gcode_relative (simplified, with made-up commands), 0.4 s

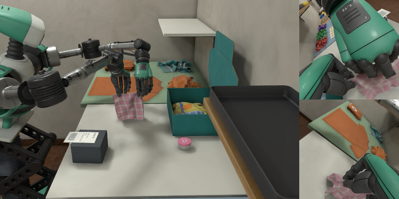R 513 18 947, 7 0 -100, 9 100 1, 0, tips 14 39 125, 21 51 126, 6 51 126, -13 49 123, -27 49 109. L 608 12 946, 0 -2 -100, 0 100 -2, 0, tips 14 -38 125, 21 -51 126, 1 -50 126, -13 -47 122, -28 -49 109. Base. Camera 597 -1155 1418, 4 92 -40, 100 -5 0

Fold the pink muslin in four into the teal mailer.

T1 G91 G1 X0.0 Y-16.0 Z23.4 A0.0 B-0.1 C1.0 S0.0
T2 G91 G1 X0.7 Y-11.7 Z23.4 A-2.2 B-0.3 C3.0 S0.0
